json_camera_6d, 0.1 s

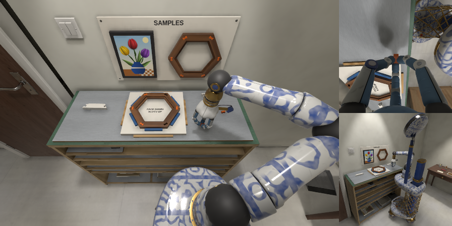R 150 48 682, -5 61 79, -56 64 -53, 5, tips 0 -9 146, 9 7 146, -9 5 146. Base. Head 0 52. Camera 662, 0 -62 -78
{"arm": {"position": [0.150, 0.048, 0.682], "rotation": [0.829, 0.468, -0.304, -0.556, 0.641, -0.528], "gripper": 0.005, "thumb": [0.000, -0.009, 0.146], "index": [0.009, 0.007, 0.146], "middle": [-0.009, 0.005, 0.146]}, "base": [0.000, 0.000, 0.000], "head": [-0.001, 0.900]}

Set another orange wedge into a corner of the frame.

{"arm": {"position": [0.089, 0.041, 0.688], "rotation": [0.935, 0.327, -0.138, -0.342, 0.732, -0.589], "gripper": 0.000, "thumb": [0.000, -0.001, 0.143], "index": [-0.001, 0.000, 0.140], "middle": [0.000, 0.000, 0.141]}, "base": [0.000, 0.000, 0.000], "head": [-0.003, 0.900]}
